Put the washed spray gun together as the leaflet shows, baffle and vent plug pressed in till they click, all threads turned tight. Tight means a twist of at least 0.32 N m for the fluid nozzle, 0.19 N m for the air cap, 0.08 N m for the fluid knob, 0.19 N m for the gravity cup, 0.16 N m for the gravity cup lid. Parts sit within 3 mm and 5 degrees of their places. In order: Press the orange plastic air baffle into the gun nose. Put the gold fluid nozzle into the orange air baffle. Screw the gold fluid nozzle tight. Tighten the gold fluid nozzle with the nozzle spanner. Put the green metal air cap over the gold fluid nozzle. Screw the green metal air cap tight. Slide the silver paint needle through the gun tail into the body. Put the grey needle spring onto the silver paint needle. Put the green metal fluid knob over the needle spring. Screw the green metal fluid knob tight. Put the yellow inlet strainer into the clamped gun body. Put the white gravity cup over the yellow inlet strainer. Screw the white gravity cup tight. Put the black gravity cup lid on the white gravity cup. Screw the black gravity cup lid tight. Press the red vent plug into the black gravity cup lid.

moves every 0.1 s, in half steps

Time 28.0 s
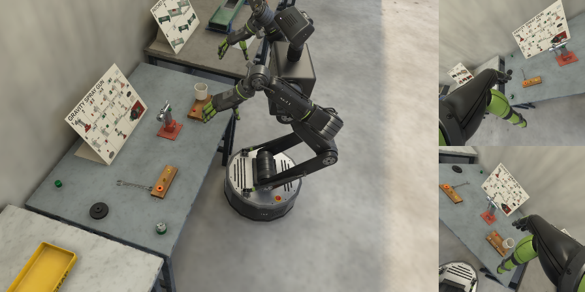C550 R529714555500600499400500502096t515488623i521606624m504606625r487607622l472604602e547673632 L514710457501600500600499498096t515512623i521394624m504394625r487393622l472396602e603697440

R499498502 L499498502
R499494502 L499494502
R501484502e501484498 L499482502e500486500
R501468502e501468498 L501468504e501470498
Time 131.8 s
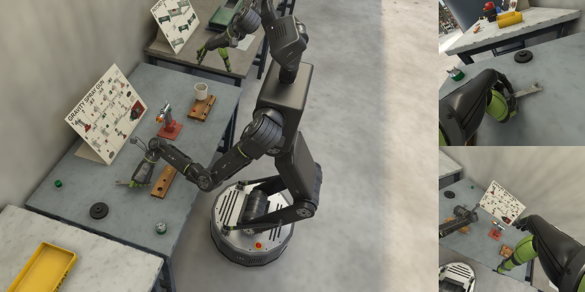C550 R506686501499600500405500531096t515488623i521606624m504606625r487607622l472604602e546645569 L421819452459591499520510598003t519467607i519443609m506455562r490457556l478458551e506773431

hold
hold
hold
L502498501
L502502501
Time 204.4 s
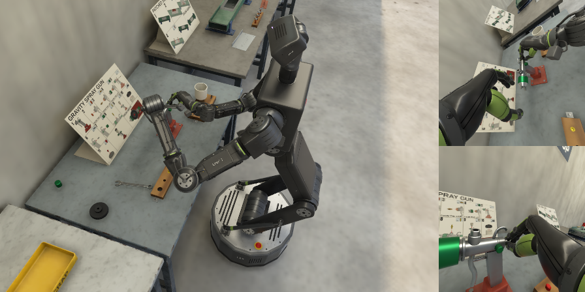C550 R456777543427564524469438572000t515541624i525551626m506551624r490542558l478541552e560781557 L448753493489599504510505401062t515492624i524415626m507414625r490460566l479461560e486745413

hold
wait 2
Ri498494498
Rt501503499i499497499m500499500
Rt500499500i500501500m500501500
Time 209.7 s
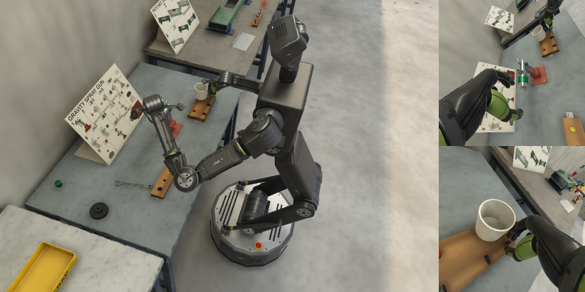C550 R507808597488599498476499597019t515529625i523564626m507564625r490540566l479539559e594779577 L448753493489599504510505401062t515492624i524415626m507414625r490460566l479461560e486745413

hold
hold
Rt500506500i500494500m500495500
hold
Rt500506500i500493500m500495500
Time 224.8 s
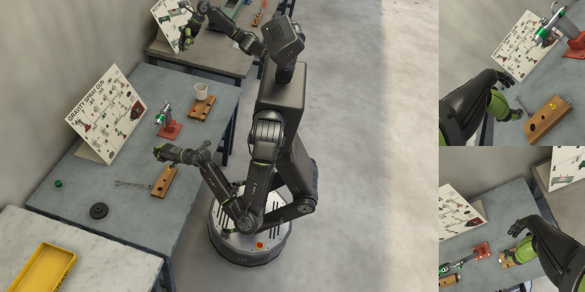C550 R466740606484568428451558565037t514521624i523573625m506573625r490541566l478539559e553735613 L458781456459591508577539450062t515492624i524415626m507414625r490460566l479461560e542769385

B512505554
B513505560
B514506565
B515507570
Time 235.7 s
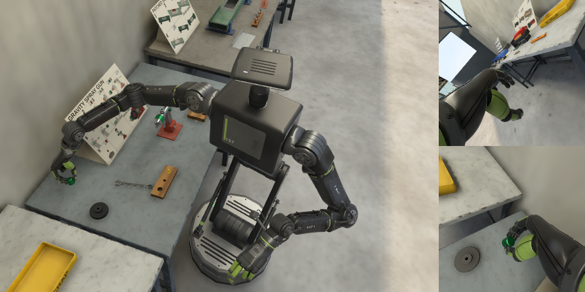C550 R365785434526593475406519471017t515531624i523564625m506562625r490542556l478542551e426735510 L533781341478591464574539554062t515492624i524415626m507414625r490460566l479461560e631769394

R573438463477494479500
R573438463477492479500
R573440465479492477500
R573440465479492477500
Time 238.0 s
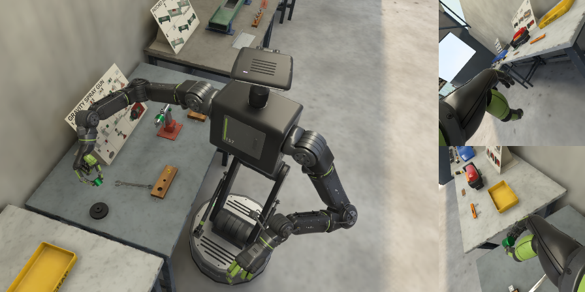C550 R401755416558564450420535452017t515531624i523564625m506562625r490542556l478542551e429734517 L531781341477591465575539553062t515492624i524415626m507414625r490460566l479461560e630769394

B495498477
B493497469
B491497462
B490497455
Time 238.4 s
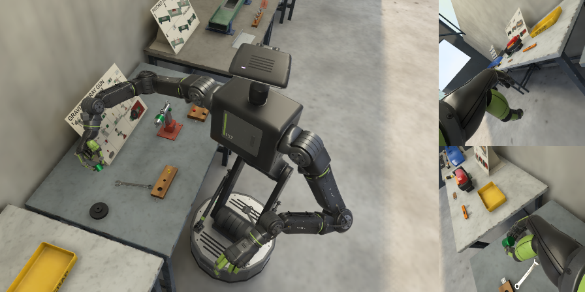C550 R399755435553564444416535460017t515531624i523564625m506562625r490542556l478542551e436734530 L520781347474591467580539545062t515492624i524415626m507414625r490460566l479461560e625769390

R504496501 B489496449
B487495443
B485495437
B484495432
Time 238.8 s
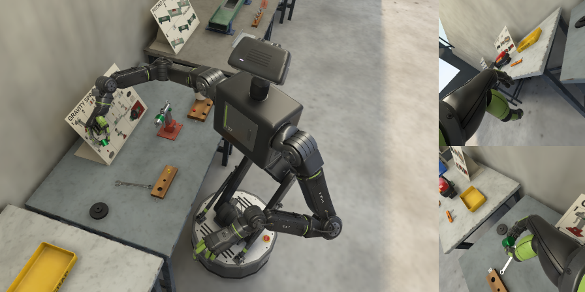C550 R398755467542564436410535476017t515531624i523564625m506562625r490542556l478542551e451734554 L502781359469591472587539530062t515492624i524415626m507414625r490460566l479461560e613769383

B483495427
B482494425
B482494422
B481494419
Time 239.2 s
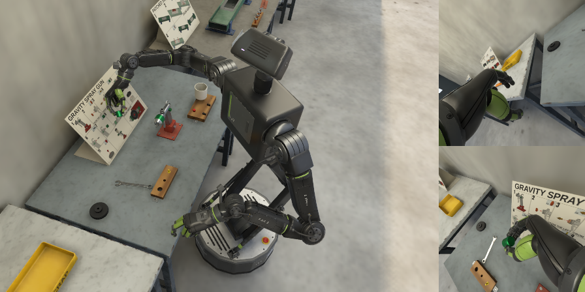C550 R406755509526564428406535497017t515531624i523564625m506562625r490542556l478542551e477734581 L483781380463591480591539509062t515492624i524415626m507414625r490460566l479461560e597769378

B481494416
B481494417
B481494418
R503496497500500500500 B481494418
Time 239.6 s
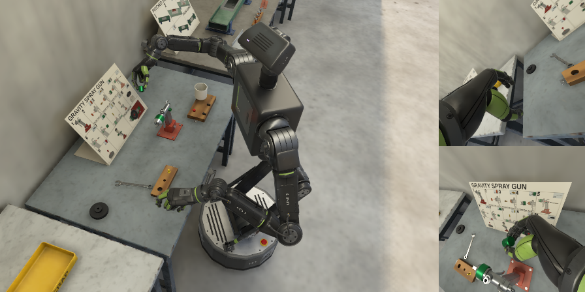C550 R423755546510564424408535518017t515531624i523564625m506562625r490542556l478542551e512734603 L469781404460591489591539489062t515492624i524415626m507414625r490460566l479461560e577769376

B481494419
R502498499 B482495422
R502498499 B483495426
B483495429
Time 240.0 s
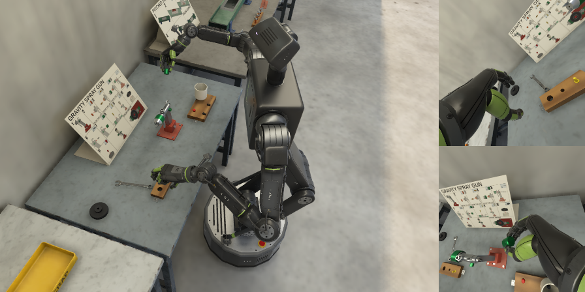C550 R453755584489564424416535541017t515531624i523564625m506562625r490542556l478542551e549735615 L460781435458591500585539466062t515492624i524415626m507414625r490460566l479461560e559769379

B484495434
B486495438
B488495444
B489496450
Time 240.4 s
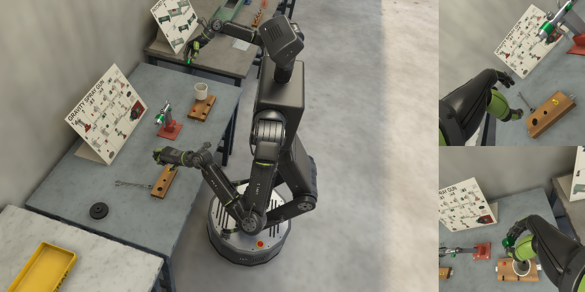C550 R476754604477564426424535554017t515531624i523564625m506562625r490542556l478542551e580735618 L459781455458591507578539452062t515492624i524415626m507414625r490460566l479461560e545769385

B490497457
Rt501517495i499490497 B492497465
B493497471
B495498479
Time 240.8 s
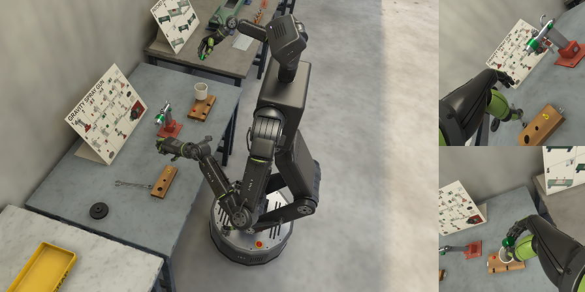C550 R495755615468564430431535563017t515531624i524564625m506562625r490542556l478542551e599735617 L460781469460591512572539443062t515492624i524415626m507414625r490460566l479461560e538769389

B497499487
hold
hold
hold
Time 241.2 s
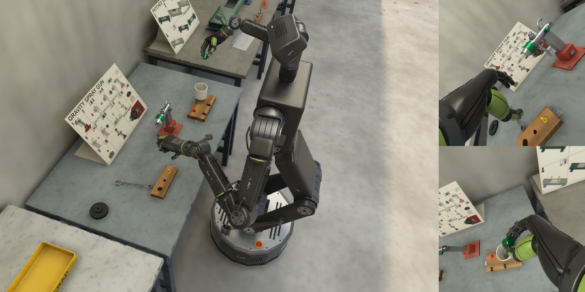C550 R497755616467564430432535564017t515531624i524564625m506562625r490542556l478542551e602735616 L460781471460591512571539442062t515492624i524415626m507414625r490460566l479461560e536769390

hold
hold
hold
R495502488498500501500
R486508475493498504500
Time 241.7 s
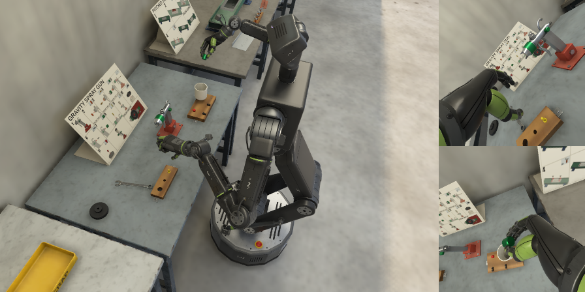C550 R496755615467562429431536563017t515531624i524564625m506562625r490542556l478542551e602735616 L460781471460591512571539442062t515492624i524415626m507414625r490460566l479461560e536769390

R475516457487496509500
R465524442482496511500
R455532426477494514500
R449536418475494516500
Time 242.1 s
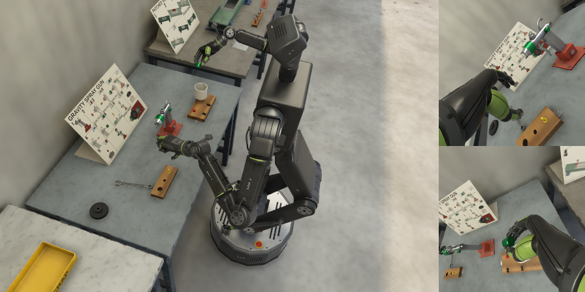C550 R487761601465548419425538555017t515531624i524564625m506562625r490542556l478542551e597744613 L460781471460591512571539442062t515492624i524415626m507414625r490460566l479461560e536769390

R447538416475494516500
R448536414474494517500
R448536414472494517500
R448538414473494515500
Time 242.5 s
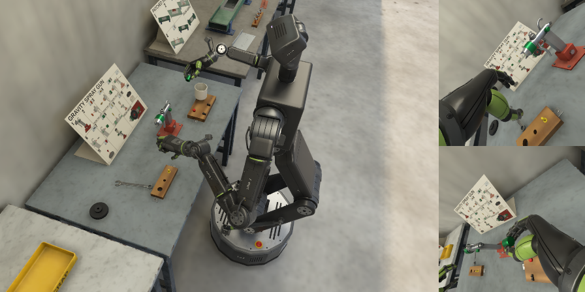C550 R477768585465529411419538544017t515531624i524564625m506562625r490542556l478542551e588760604 L460781471460591512571539442062t515492624i524415626m507414625r490460566l479461560e536769390

R448538414475494516500
R448538414474494517500
R451532417477496516500
R458526423480496511500
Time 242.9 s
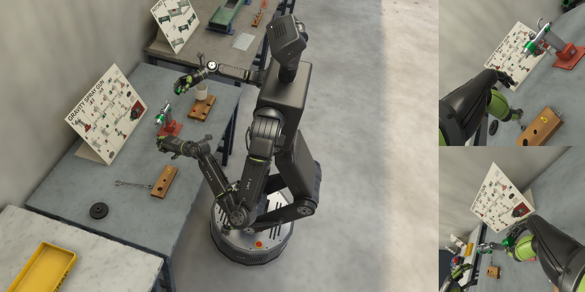C550 R465775567467508406413536533017t515531624i524564625m506562625r490542556l478542551e577772590 L460781471460591512571539442062t515492624i524415626m507414625r490460566l479461560e536769390

R470516437488498507500
R478510452493500504500
R489504468497500503500
R495500482
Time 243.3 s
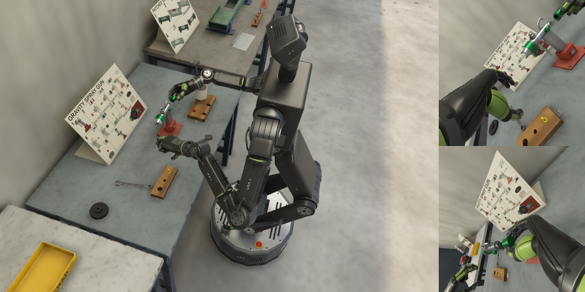C550 R459778556468500405411534530017t515531624i524564625m506562625r490542556l478542551e572777582 L460781471460591512571539442062t515492624i524415626m507414625r490460566l479461560e536769390

R500498494
hold
hold
Rt503518494i498490497
hold
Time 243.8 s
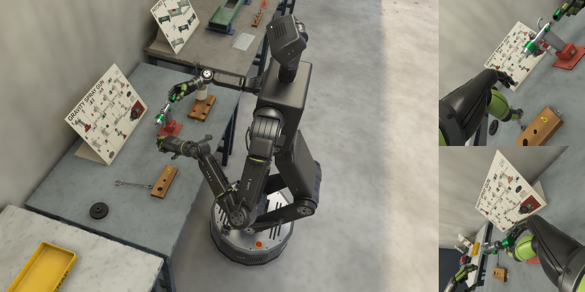C550 R459778555468500405411534530017t515531624i524564625m506561625r490542556l478542551e572777582 L460781471460591512571539442062t515492624i524415626m507414625r490460566l479461560e536769390

R504498501
hold
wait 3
R501496498
R500496494
